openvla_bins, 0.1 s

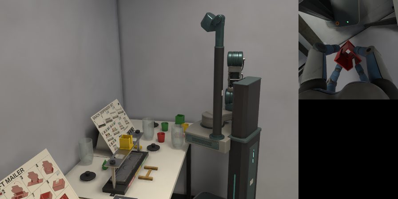R 627 68 2141, 3 96 28, 5 -28 96, 71, tips 0 -45 158, 36 0 162, 0 45 158, -35 0 162. Base. Camera 851, -4 -96 -28

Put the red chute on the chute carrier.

128 128 128 128 128 128 113 128 128 128 128 128 128 128 128 128 128 128 128 125 128 125
